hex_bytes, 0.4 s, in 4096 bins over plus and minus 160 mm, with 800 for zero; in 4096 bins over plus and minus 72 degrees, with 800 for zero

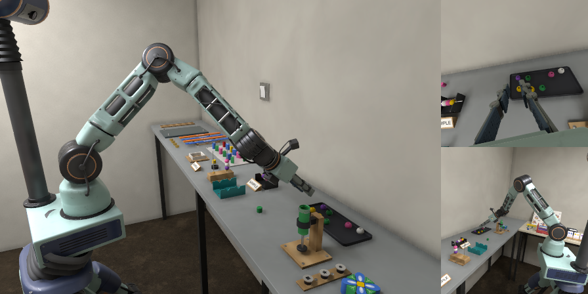R 262 417 870, 66 66 36, 48 0 -88, 27. Base. Camera 516, -1 30 96, 100 3 0

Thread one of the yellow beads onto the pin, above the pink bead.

72884C9887FB805810CD8800800800
